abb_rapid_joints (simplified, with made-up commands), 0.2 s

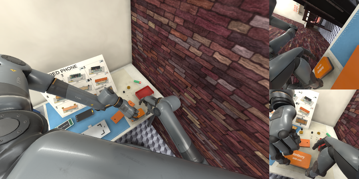R joints -5 17 -38 118 24 -67 11, 399 9 881, -23 25 -94, 81 58 -4, 46, tips 17 4 124, 27 88 125, 6 44 75, -13 40 67. L joints 60 70 -115 117 -11 14 6, 353 70 882, 39 -37 -85, 62 79 -6, 46, tips 17 -3 124, 27 -89 125, 6 -44 75, -13 -40 66. Torso joints 764. Base. Head 12 56. Camera 120 15 1507, 55 12 -83, 21 -98 0
T_ROB_R: MoveAbsJ [-4.7,16.8,-38.1,118.1,23.9,-67.0,11.3], v10, fine, tool0;
T_ROB_R: g_MoveTo 45.7;
T_ROB_R: Set_thumb [16.8,4.0,123.7];
T_ROB_R: Set_index [27.3,88.2,125.0];
T_ROB_R: Set_middle [5.6,44.2,75.0];
T_ROB_R: Set_ring [-13.1,40.2,67.3];
T_ROB_L: MoveAbsJ [60.5,69.8,-115.3,117.1,-10.9,13.7,6.3], v10, fine, tool0;
T_ROB_L: g_MoveTo 46.1;
T_ROB_L: Set_thumb [16.6,-3.5,123.5];
T_ROB_L: Set_index [27.4,-88.6,125.4];
T_ROB_L: Set_middle [5.6,-43.5,75.0];
T_ROB_L: Set_ring [-13.1,-40.5,66.3];
Set_torso [764.3];
Set_base [0.0,0.0,0.0];
Set_head [12.1,55.9];

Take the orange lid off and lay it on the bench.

T_ROB_R: MoveAbsJ [-5.8,16.4,-39.4,117.0,22.5,-65.2,11.3], v30, fine, tool0;
T_ROB_R: g_MoveTo 33.7;
T_ROB_R: Set_thumb [17.8,18.0,123.7];
T_ROB_R: Set_index [26.3,74.2,125.0];
T_ROB_R: Set_middle [5.6,44.1,74.0];
T_ROB_R: Set_ring [-13.1,40.2,65.3];
T_ROB_L: MoveAbsJ [59.2,66.3,-114.6,114.3,-10.6,13.5,5.7], v80, fine, tool0;
T_ROB_L: g_MoveTo 38.0;
T_ROB_L: Set_thumb [17.6,-11.5,123.5];
T_ROB_L: Set_index [27.4,-82.6,125.4];
T_ROB_L: Set_middle [5.6,-43.5,74.4];
T_ROB_L: Set_ring [-13.4,-40.4,65.6];
Set_base [-0.1,0.0,0.0];
Set_head [12.0,55.9];
